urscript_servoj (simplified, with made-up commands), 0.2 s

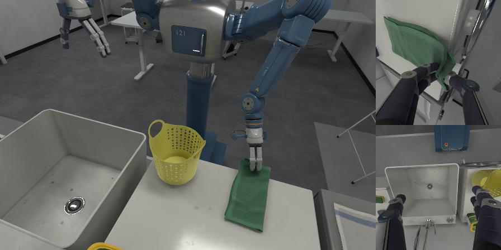R joints 161 0 84 0 -76 -90, 547 -225 392, 0 0 -100, 0 100 0, 126, tips 0 -75 146, 12 74 147, -12 74 147. L joints 130 31 120 -147 -35 122, 533 386 43, 47 27 -84, -86 -5 -50, 0, tips 0 11 147, 12 -6 147, -12 -6 148. Torso joints 774. Camera 1067 277 650, -72 -21 -66, -31 95 4
right: servoj([2.8094, 0.0004, 1.4736, -0.0003, -1.3200, -1.5708])
right: rq_move(0)
right: set_thumb([0.000, -0.075, 0.146])
right: set_index([0.012, 0.074, 0.147])
right: set_middle([-0.012, 0.074, 0.147])
left: servoj([2.2725, 0.5396, 2.0945, -2.5583, -0.6067, 2.1354])
left: rq_move(255)
left: set_thumb([0.000, 0.011, 0.147])
left: set_index([0.012, -0.006, 0.147])
left: set_middle([-0.012, -0.006, 0.148])
set_torso([0.774])

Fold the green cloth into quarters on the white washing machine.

left: servoj([2.3451, 0.6165, 2.1606, -2.4425, -0.6394, 1.9585])
left: set_thumb([0.000, -0.004, 0.140])
left: set_index([0.012, 0.004, 0.142])
left: set_middle([-0.012, 0.007, 0.142])
